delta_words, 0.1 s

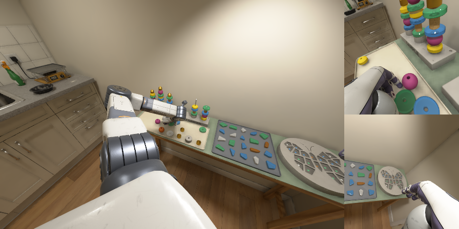R 365 185 138, 0 100 0, 89 0 46, 96, tips 15 -12 123, 21 106 124, 4 106 125, -13 107 122, -28 104 102. L -9 587 614, 16 95 28, 88 0 -48, 38, tips 14 -10 125, 15 -83 125, 6 -44 74, -10 -40 66, -21 -39 59. Base. Head 63 40. Camera 609, 0 64 77, 100 0 0

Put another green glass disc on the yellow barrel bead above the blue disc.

R right 1 L down 3 near 1 tipaway 0 close 1t500500500i500500500m500500500r500500500l500500500 B500500500 E500500
